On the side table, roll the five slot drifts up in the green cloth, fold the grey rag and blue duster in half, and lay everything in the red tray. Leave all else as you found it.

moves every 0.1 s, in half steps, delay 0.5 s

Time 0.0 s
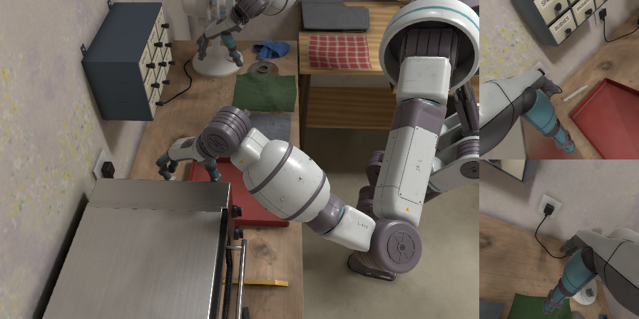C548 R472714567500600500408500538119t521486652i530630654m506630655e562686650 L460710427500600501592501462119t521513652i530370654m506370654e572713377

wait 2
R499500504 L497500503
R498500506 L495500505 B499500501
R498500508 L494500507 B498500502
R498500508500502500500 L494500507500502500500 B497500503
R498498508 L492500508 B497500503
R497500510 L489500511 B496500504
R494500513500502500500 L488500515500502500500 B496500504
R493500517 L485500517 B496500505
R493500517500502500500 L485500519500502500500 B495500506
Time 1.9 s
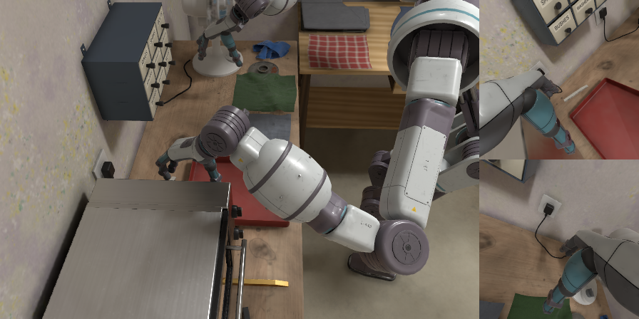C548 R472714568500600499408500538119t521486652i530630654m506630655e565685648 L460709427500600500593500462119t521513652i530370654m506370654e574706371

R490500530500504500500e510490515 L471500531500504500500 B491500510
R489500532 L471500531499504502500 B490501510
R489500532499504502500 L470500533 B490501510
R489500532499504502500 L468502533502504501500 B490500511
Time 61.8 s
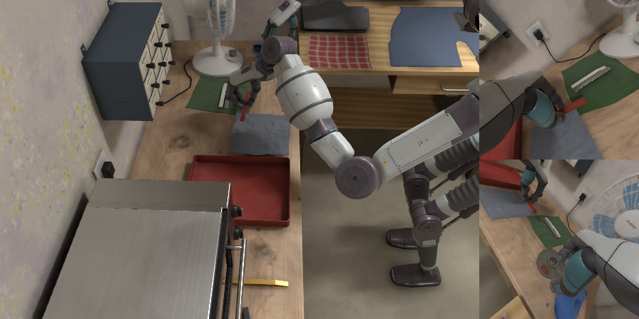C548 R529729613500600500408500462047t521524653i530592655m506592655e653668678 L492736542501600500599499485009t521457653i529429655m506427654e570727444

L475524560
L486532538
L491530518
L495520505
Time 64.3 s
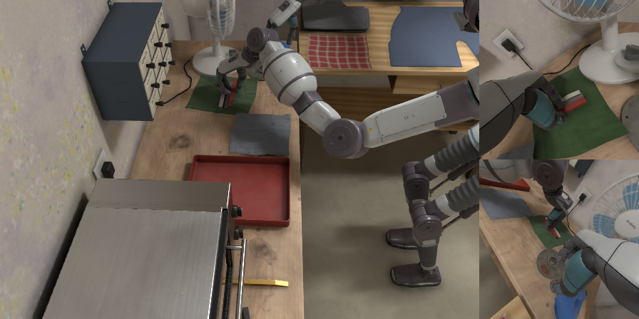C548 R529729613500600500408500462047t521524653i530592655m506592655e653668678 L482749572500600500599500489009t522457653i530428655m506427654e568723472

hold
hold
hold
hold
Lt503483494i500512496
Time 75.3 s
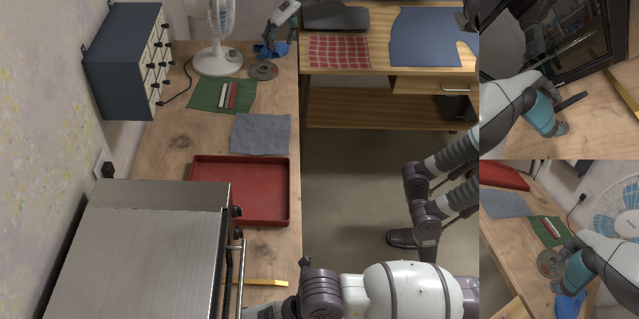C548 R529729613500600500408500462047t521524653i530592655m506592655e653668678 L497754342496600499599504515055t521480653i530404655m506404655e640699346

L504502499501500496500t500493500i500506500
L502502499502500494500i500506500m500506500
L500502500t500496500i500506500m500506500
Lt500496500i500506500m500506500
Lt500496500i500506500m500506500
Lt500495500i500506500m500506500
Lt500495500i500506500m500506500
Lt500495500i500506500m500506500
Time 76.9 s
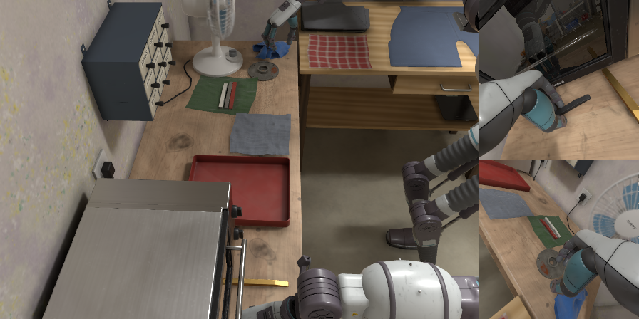C548 R529729613500600500408500462047t521524653i530592655m506592655e653668678 L498754342499600500599501515017t522463654i530426655m506426655e639699346

Lt502479493i499513495m501506497
hold
Lt501480494i499514495m501507497
Lm500507497
hold
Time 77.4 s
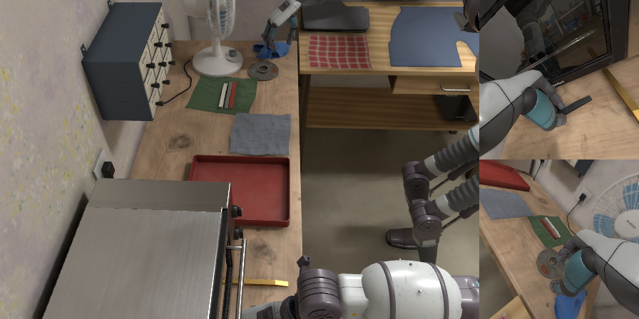C548 R529729613500600500408500462047t521524653i530592655m506592655e653668678 L498754342499600500599501515010t522461654i530430655m506430655e639699346

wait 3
L504488501
L510474503
L524464511498502499500
L538464519
L547470525501502498500e546426469
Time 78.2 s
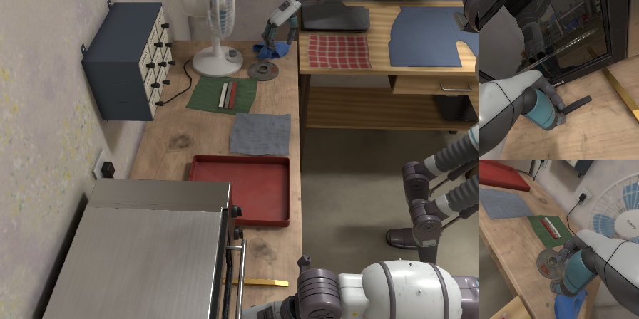C548 R529729613500600500408500462047t521524653i530592655m506592655e653668678 L498754342499600500599501515009t521460654i530431655m506430655e639699346

L549480532502504499500e544436475
L548484536e542480489
L551486549501504498500e546512498
L551482564501504498500e543520501
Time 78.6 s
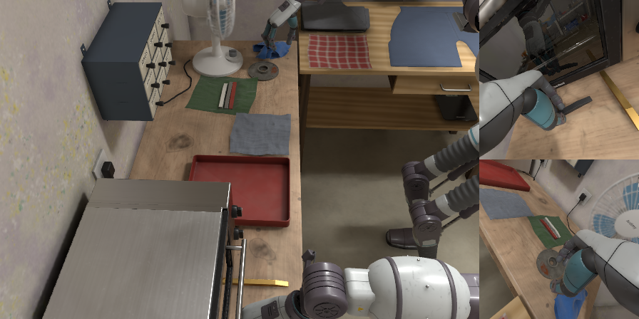C548 R529729612500600500408500462047t521524653i530592655m506592655e653668678 L503748344499600499599501514009t521460654i530431655m506430655e644693343

L543476580501504498500e529512502
L529478593501504498500e510506501
L515480597501504498500e492492498
L511484598501506498500e482486497
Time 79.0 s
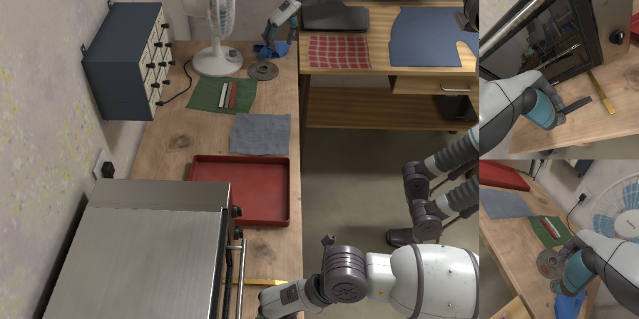C548 R529729613500600500408500462047t521524653i530592655m506592655e653668678 L514744351499600500599501512009t521460654i530431655m506430655e653686340

L509484598t503479494e478482496
L507486597502504501500
L503486596502504501500
L501488596502504499500
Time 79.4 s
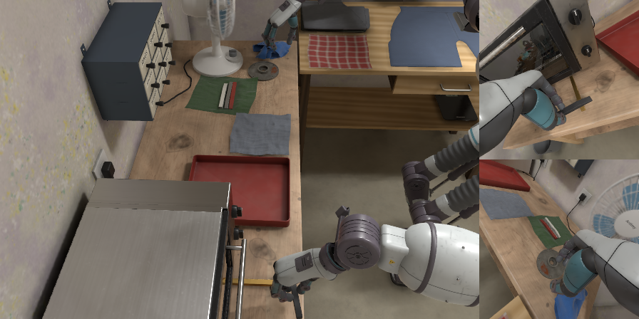C548 R529729613500600500408500462047t521524653i530592655m506592655e653668678 L521740370500600499600500509009t521460654i530431655m506430655e657688340

L497490596501504498500
L494494598500504500500
L492496597502506501500
L490496599
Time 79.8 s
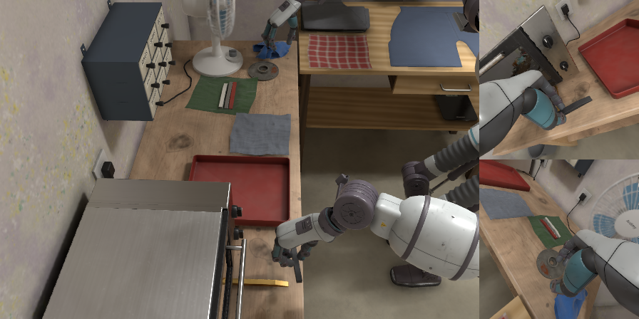C548 R529729613500600500408500462047t521524653i530592655m506592655e653668678 L522736390500600499600500506009t522459654i530431655m506430655e651685339

L486496598500504500500
L485500600500504500500
L484500597500504500500
L484500597500504500500
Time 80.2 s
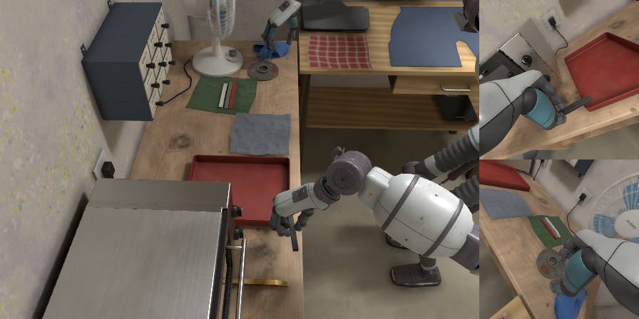C548 R529729612500600500408500462047t521524653i530592655m506592655e653668678 L521735411500600500600500503009t522459654i530431655m506430655e640696345

L484500597500506500500
L483500599
L481500599500504500500
L481500599500504500500
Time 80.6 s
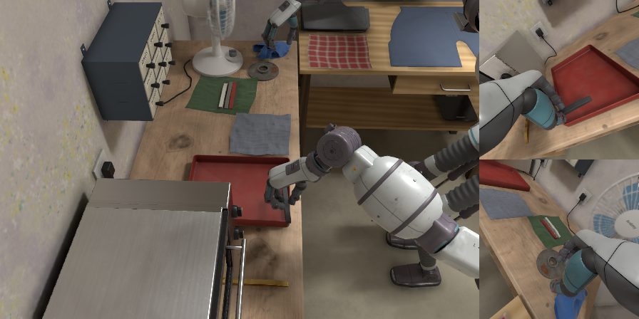C548 R529729613500600500408500462047t521524653i530592655m506592655e653668678 L518734432500600500600500500009t522459654i530431655m506430655e626711356

L482500597500504500500
L482500597502504501500
L480500596502504501500e441520571
L478502598500504500500e441514573
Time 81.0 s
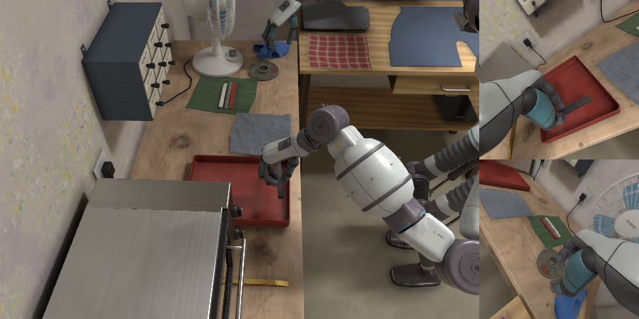C548 R529729613500600500408500462047t521524653i530592655m506592655e653668678 L515734453500600500600500497009t522459654i530431655m506430655e611722371

L476502597500504500500
L476502597499504502500
L474504595499504502500
L470504594
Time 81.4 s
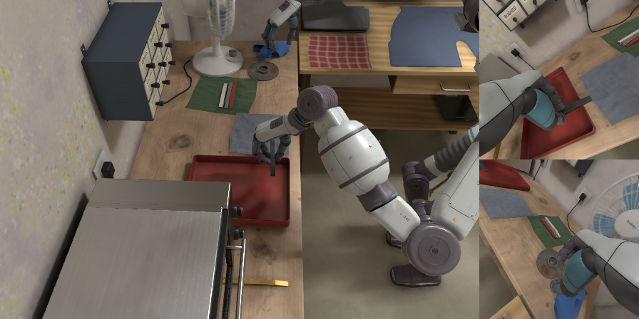C548 R529729613500600500408500462047t521524653i530592655m506592655e653668678 L511734474500600500600500494009t522459654i530431655m506430655e598728386

L468504593502502501500e454500579
L468504595e456496577
L465504592
L464506594
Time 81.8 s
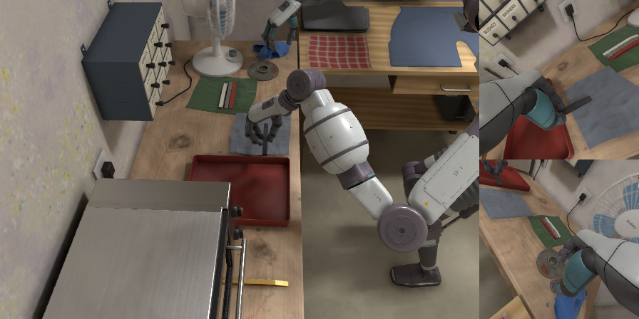C548 R529729613500600500408500462047t521524653i530592655m506592655e653668678 L506734495500600499600500491009t522459654i530431655m506430655e587730403

L463508591499502502500
L461506591
L461508591501502502500e471484577
L459506590e471480577
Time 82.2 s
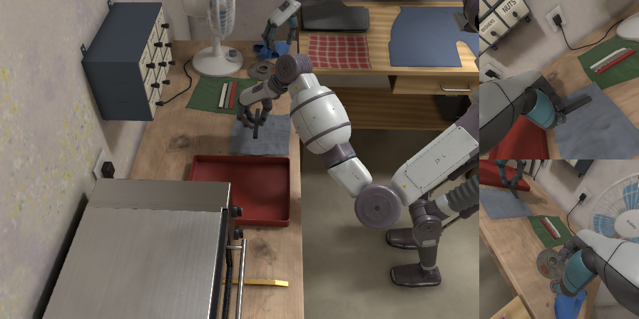C548 R529729613500600500408500462047t521524653i530592655m506592655e653668678 L499735515501600500600499490009t522459654i530431655m506430655e577730421

L459508588e474478580
L459508588502502501500
L459508590i499514494m500506498
L459508590
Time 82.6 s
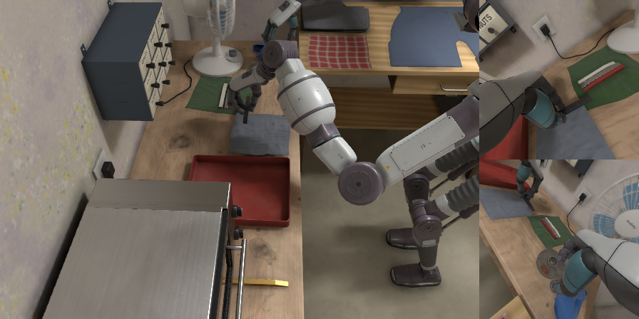C548 R529729613500600500408500462047t521524653i530592655m506592655e653668678 L491736535500600499599500489009t522459654i530431655m506430655e571727439

L464514579
L468520564
L478528542501502502500
L486528521e501500513
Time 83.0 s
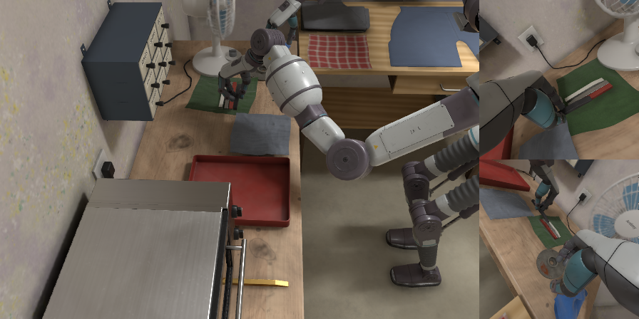C548 R529729613500600500408500462047t521524653i530592655m506592655e653668678 L483738554501600499599499488009t522459654i530431655m506430655e566722457

L494524507e502504499
L498510499501500502500
hold
hold
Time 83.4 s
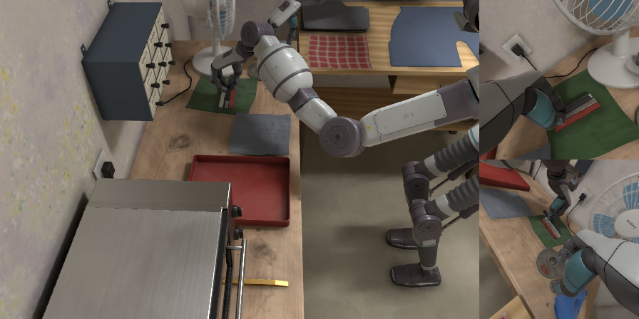C548 R529729613500600500408500462047t521524653i530592655m506592655e653668678 L477742569501600499599499487009t522459654i529431655m505430655e564718471

L496510501500498500500
L492518500
L492518500500498500500
L494512500
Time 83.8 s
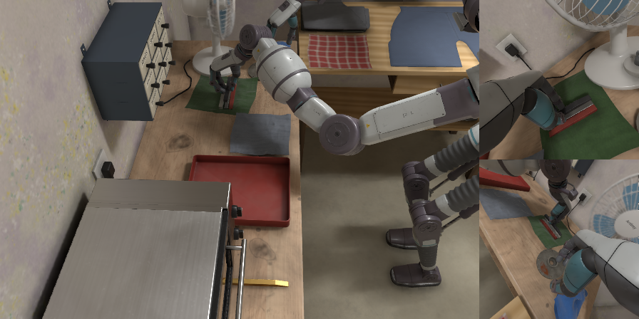C548 R529729612500600500408500462047t521524653i530592655m506592655e653668678 L476745570500600500599500486009t522459654i529431655m505430655e564718471

hold
L500502500
hold
hold
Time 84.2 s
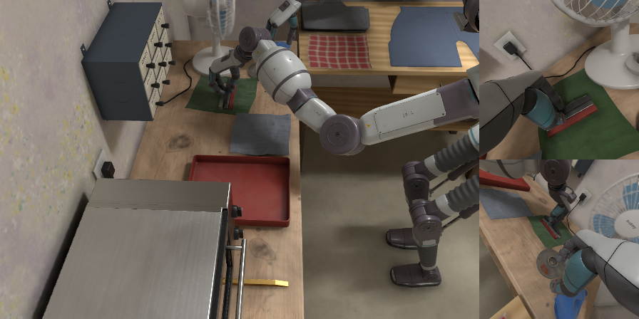C548 R529729613500600500408500462047t521524653i530592655m506592655e653668678 L475747570500600500599500488009t522459654i529431655m505430655e565719471

L498500499
L496502499500502500500
hold
L498504499
hold
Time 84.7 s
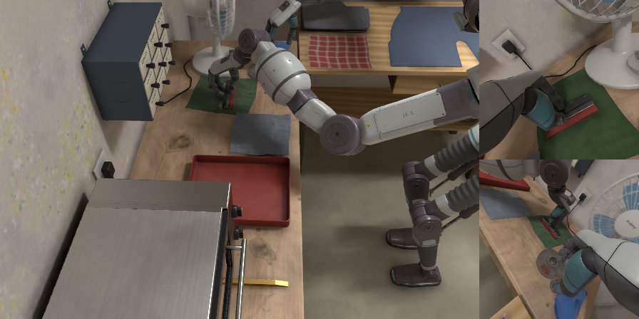C548 R529729613500600500408500462047t521524653i530592655m506592655e653668678 L475748570499600500599500488009t522459654i529431655m505430655e565719472

L500504500t501480493
L500502500
L500504500
L500504500
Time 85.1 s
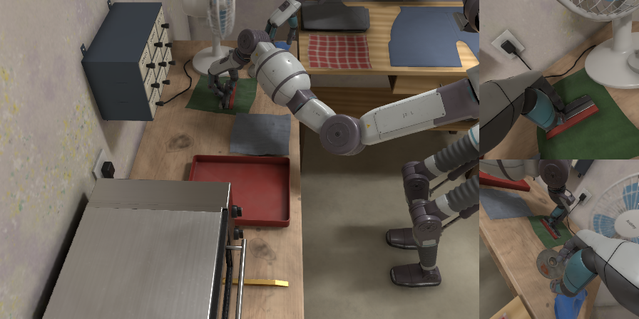C548 R529729613500600500408500462047t521524653i530592655m506592655e653668678 L474749570499600500599501487009t522459654i529431655m505430655e565719472

hold
L500500500
hold
L500500500
